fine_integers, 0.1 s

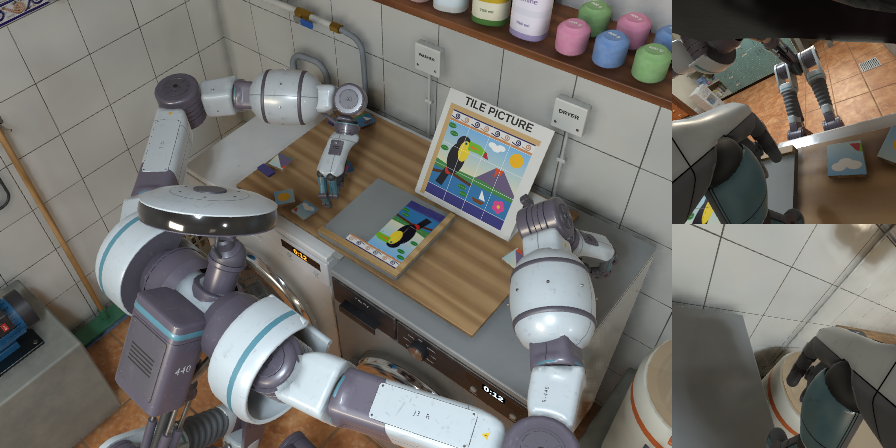R 703 -503 148, 0 -1 -100, 76 -65 1, 37, tips 23 18 142, 23 97 143, 9 54 93. L 608 145 85, -4 -4 -100, 92 40 -5, 42, tips 21 -15 148, 21 -101 149, 9 -54 93. Base. Camera -248 -791 1314, 46 51 -73, 68 -73 -8
70299,-50263,14758,28405,13169,-5,3712,2280,1818,14249,2282,9728,14340,864,5413,9289,60808,14486,8512,-17147,-26105,837,4245,2136,-1484,14830,2138,-10138,14948,856,-5400,9317,0,0,0

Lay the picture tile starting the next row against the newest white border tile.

70366,-50229,14919,28394,13160,16,3723,2309,1791,14246,2284,9725,14345,867,5416,9212,57554,18484,7509,-20703,-23368,235,4245,2132,-1527,14830,2136,-10130,14925,857,-5401,9328,-4,-5,2
